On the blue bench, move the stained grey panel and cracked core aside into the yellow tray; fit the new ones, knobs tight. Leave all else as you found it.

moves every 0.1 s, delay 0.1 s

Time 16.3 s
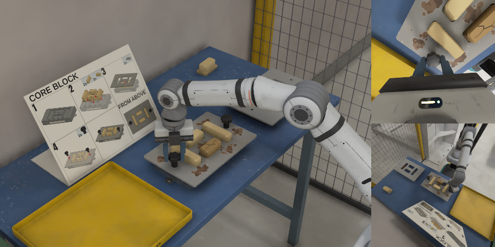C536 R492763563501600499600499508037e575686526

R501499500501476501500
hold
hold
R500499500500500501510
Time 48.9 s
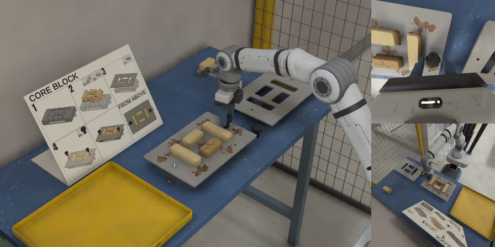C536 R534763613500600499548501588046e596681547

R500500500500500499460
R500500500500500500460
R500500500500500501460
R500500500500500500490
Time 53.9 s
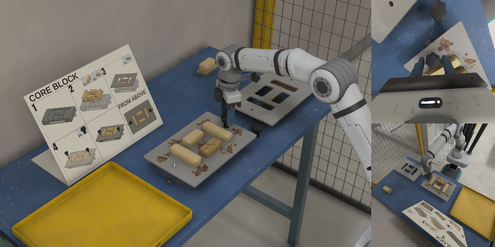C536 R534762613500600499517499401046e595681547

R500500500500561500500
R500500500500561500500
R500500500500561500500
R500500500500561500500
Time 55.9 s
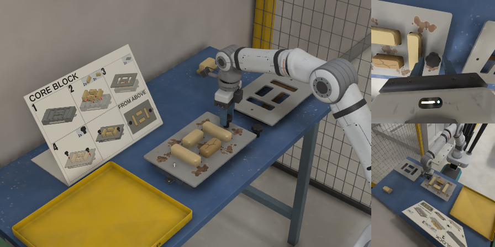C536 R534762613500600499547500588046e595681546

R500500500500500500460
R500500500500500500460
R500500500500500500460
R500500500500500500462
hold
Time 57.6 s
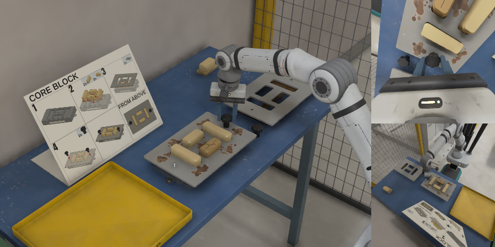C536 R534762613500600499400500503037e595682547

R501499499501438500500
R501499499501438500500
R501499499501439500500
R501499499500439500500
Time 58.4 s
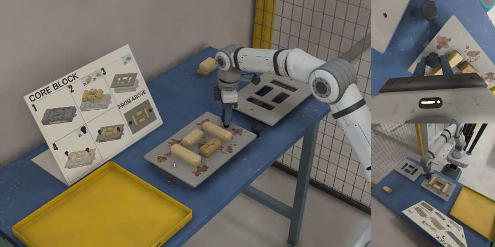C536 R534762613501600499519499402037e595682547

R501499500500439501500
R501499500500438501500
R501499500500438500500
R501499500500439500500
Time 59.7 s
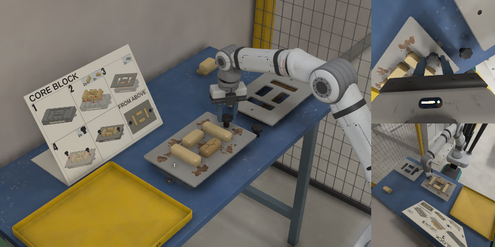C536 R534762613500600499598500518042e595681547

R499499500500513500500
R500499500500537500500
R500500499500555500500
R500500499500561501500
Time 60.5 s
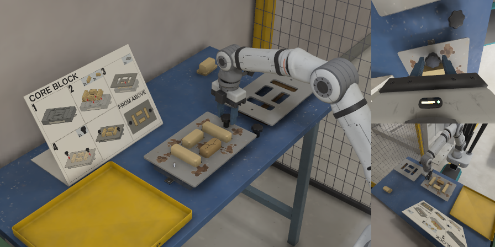C536 R534762613500600500567500425046e596681546

R501499500500561500500
R500500500500561500500
R500500499500561500500
R500500500499561500500
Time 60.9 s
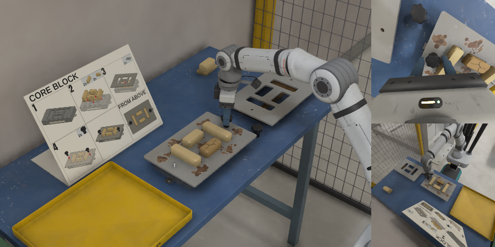C536 R534762613500600500473500404046e596681546

R500499500499561500500
R500500500500562500500
R500500500500562500500
R500499500500561501500
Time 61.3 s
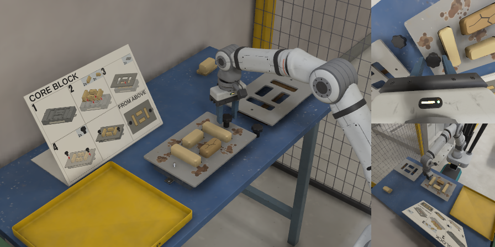C536 R534762613500600499408500462046e595682547

R501499500500561501500
R501500500500561500500
R500500500499561500500
R499500500500561500500
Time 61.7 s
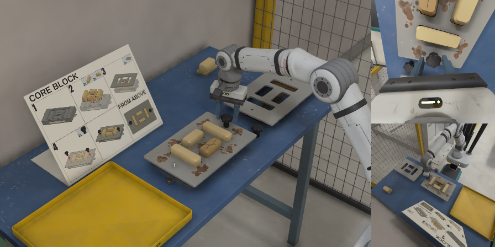C536 R534762613500600500413500549046e596681546

R500499500500561500500
R500499499500561500500
R501500500500561501500
R500500500500561501500
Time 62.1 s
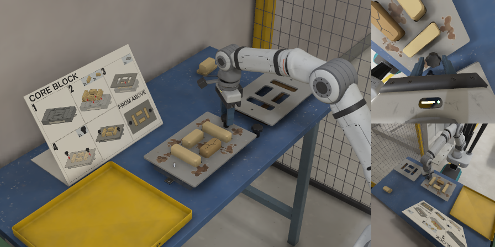C536 R534762613500600499472501596046e595681547

R500500500500548500500
R500500500500524500500
hold
hold
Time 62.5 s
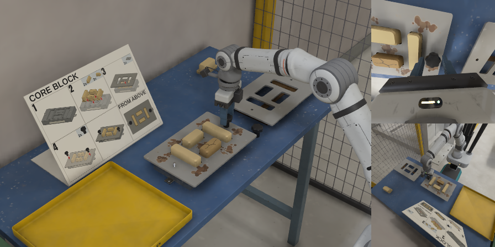C536 R534762613500600499546501589046e595681546

hold
R500500500500500500460
R500500500500500500460
R500500500500500500460
R500500500500500500460
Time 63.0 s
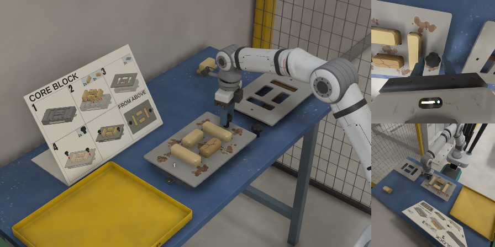C536 R534762613500600500547501588040e596681546

hold
hold
R500500500500486500500
R500500500500463500500
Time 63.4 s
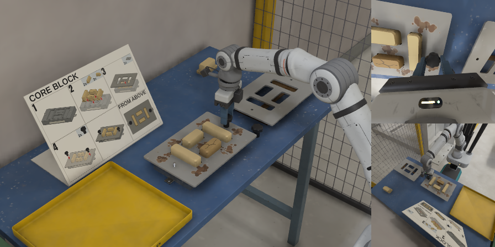C536 R534762613500600500546501589037e596681546

R500500500500446499500
R500500500500440499500
R500500500500439500500
R500500499501438500500
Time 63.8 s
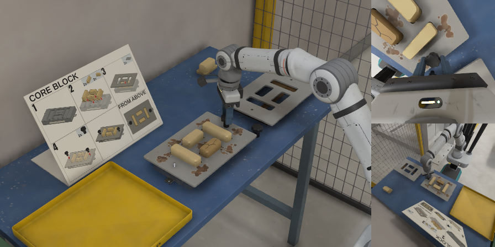C536 R534762613500600499470501595037e595681547

R500500499501438500500
R500500499501439500500
R500500499501439500500
R500500499501439500500
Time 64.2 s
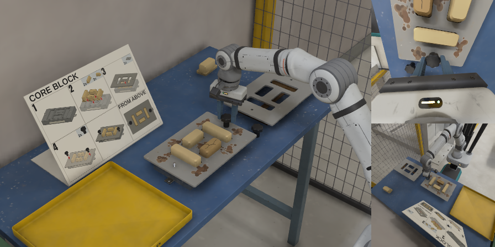C536 R534762613500600499411501546037e595682547

R501500499501439500500
R501500499501438500500
R501500499501438500500
R501500499501439500500
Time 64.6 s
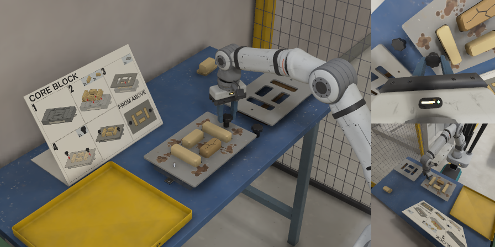C536 R534762613500600499414500449037e595682547

R501500499501439501500
R501500499501439501500
R501500499500439500500
R501500499500439500500
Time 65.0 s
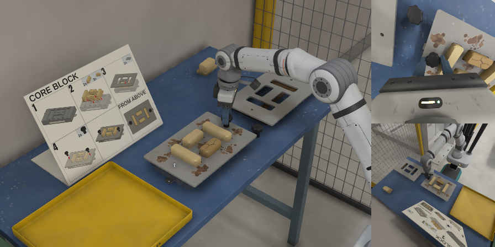C536 R534762613500600499486499401037e595681547

R501500500501439500500
R501500500501439500500
R501500500501438500500
R501500500501438500500
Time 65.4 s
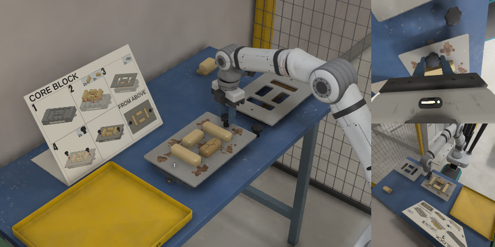C536 R534762613500600499568499427037e595682547

R501500500501439500500
R501500500501439500500
R501500500501452500500
R501500500500476500500
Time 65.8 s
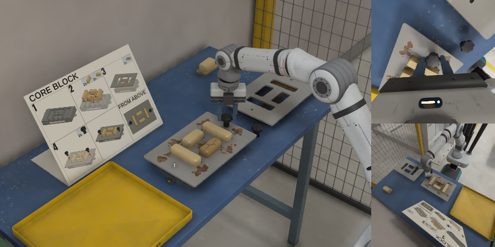C536 R534762613500600499600500506037e595682547

hold
hold
R501500500500500500510
R501500500500500500509
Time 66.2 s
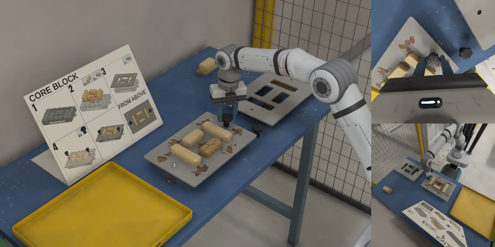C536 R534762613500600499598500518037e595682547

hold
hold
R500499500501504501500
R500499500500525501500
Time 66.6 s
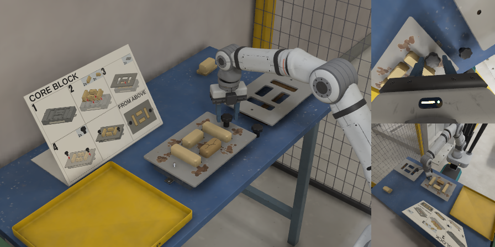C536 R534762613500600499598500518047e595682547

R500499500500548500500
R500501500500559500500
R499500500500561500500
R500499500499561500500
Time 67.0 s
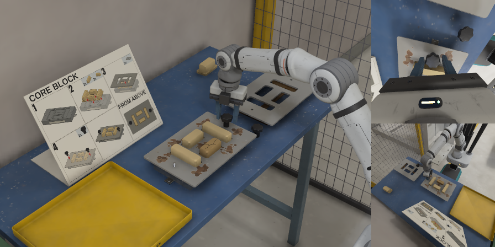C536 R534762613500600500588500452046e596681546

R500500500499561500500
R500500500500561500500
R500499499500561500500
R500500500500561500500
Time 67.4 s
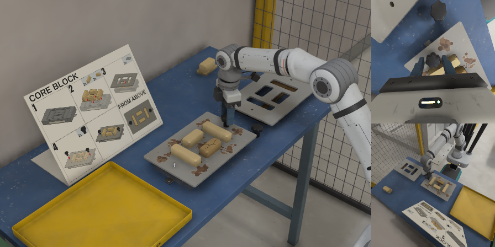C536 R534762613500600499517499401046e595681547

R500500500500561500500
R500500500500561500500
R500500500500561501500
R501500500500561501500
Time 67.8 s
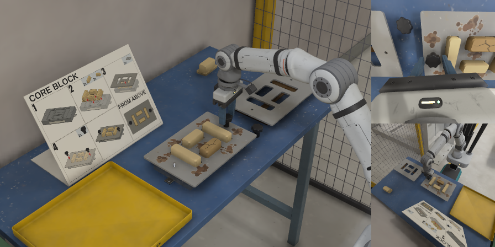C536 R534762613500600500434500425046e595681546

R501499500499561500500
R500499500499561500500
R500500500500561500500
R500500499500561500500
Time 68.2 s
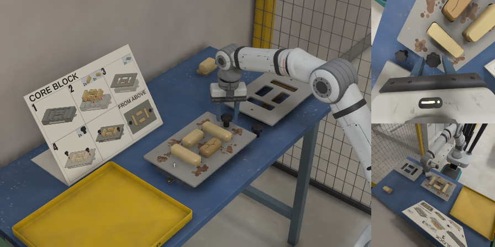C536 R534762613500600499400500494046e595681547

R500500499500557501500
R500500500500537501500
R501499500500514500500
hold
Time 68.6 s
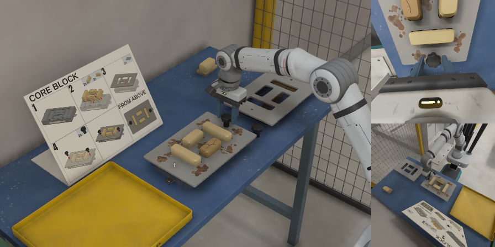C536 R534762613500600499424500566046e596681546

R500500500
R500500500500500500460
R500500500500500500460
R500500500500500500460
R500500500500500500461
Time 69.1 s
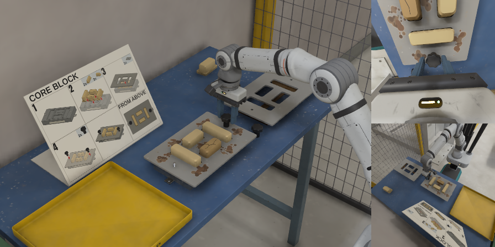C536 R534762613500600500425500566039e595681546

hold
hold
R501500499500496500500
R501500499500475500500
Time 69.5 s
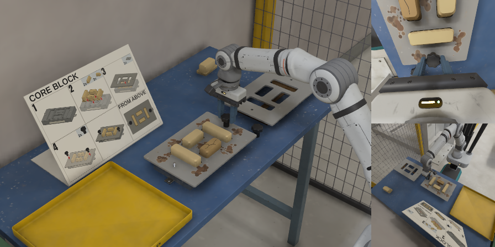C536 R534762613500600500424500565037e595681546

R501500499500452500500
R501500499500441500500
R501500499500439500500
R501500499500438500500
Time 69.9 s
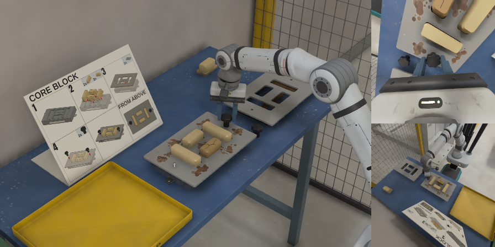C536 R534762613500600499400500504037e596681546

R501500499500438500500
R501500499501438500500
R501500499501438500500
R501500499501438500500
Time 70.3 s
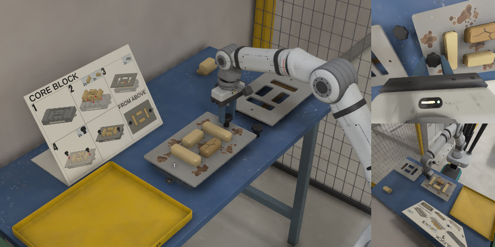C536 R534762613500600499427499432037e595681547

R501500499501438500500
R501500500501438500500
R501500500501438500500
R501499500501438500500
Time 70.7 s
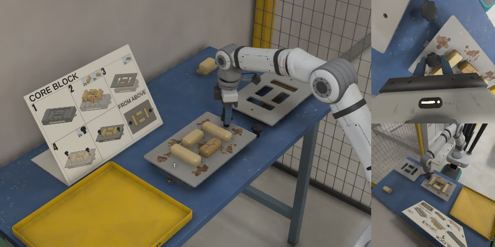C536 R534762613500600499518499402037e595682547

R501499500501438500500
R501498500501438500500
R501498500501438500500
R501497500501439501500
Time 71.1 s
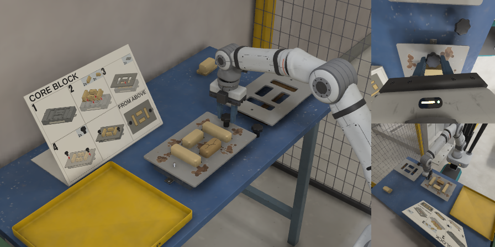C536 R534762613501600499589499454037e595682547

R501497500501443501500
R501497500501464500500
R500499500500486500500
hold
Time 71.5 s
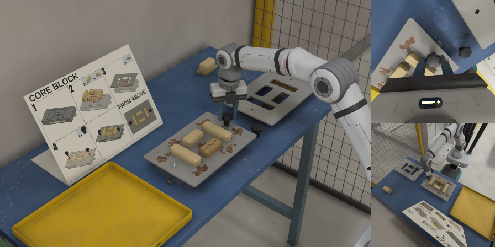C536 R534761613500600500599500516037e596681546

hold
R502489502500507500500
R507480508500517500500
R520485522500534500500
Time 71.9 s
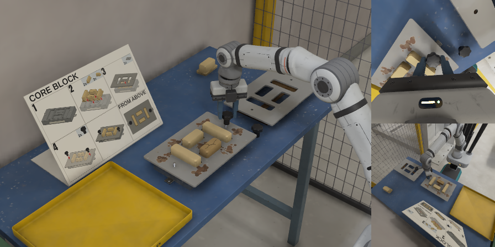C536 R535758614500600499599500511037e596681546

R529500533500549500500
R528521532500554500500
R519534522500551500500
R509537510500540500500
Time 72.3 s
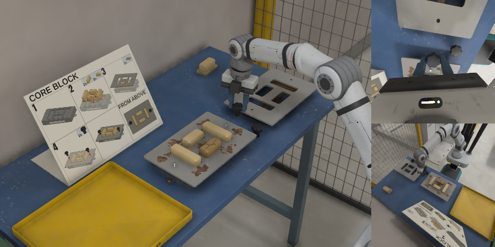C536 R545761626500600499584500446037e600683552

R503532503500527500500
R501523500500514500500
R500515499500506500500
R500507500
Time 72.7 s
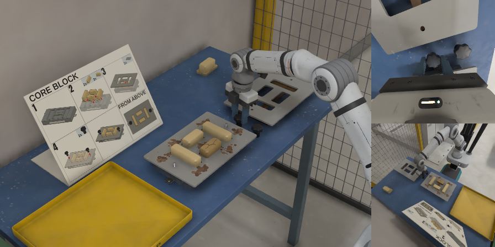C536 R546774627500600499560500420037e599687555

hold
hold
R500501500500500500511
hold
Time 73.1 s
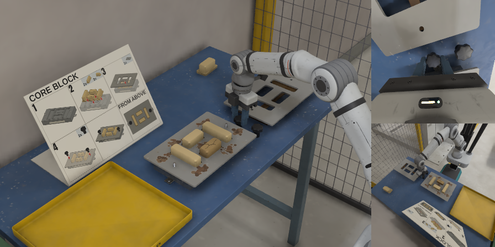C536 R546774627500600500560500420037e599687556

hold
hold
R500491499
R500477500
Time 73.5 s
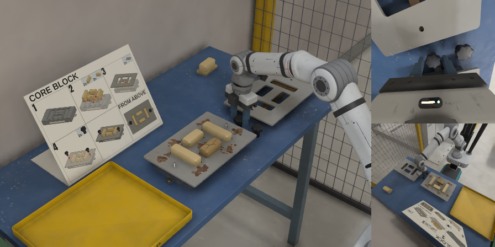C536 R546775627500600500560500420048e599687556

R501461499501500499500
R501451497502501497500
R500455489507506491500
R501472478515512481500
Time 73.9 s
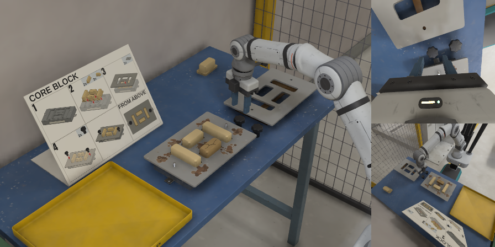C536 R547758627503600502558500419048e600683553

R501489470523515476500
R500498467529513477500
R499502467533509481500
R497502467536504485500
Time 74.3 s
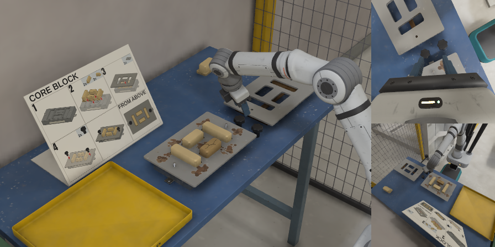C536 R547753614535587533544516412048e595676538

R495502467537497491500
R493501466537491497500
R491501464535485503500
R488502463532480508500
